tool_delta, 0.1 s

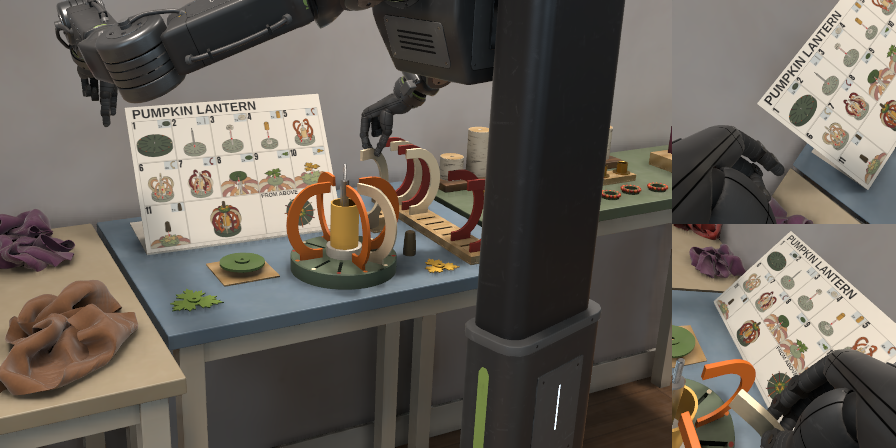R 79 457 1643, -11 98 -14, -83 -1 56, 2, tips 13 31 105, 20 46 105, 5 44 105, -9 35 47, -18 34 43. L -389 361 1507, 0 100 0, 10 0 -100, 45, tips 13 0 104, 13 -79 105, 6 -37 62, -8 -34 55, -18 -32 50. Base. Camera 1472, 0 35 94, 100 -1 0

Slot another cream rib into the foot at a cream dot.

R507502520500500496499t501513495i499495498m499493496r500500500l501500500 L500500500500500500501t500500500i500500500m500500500r500500500l500500499
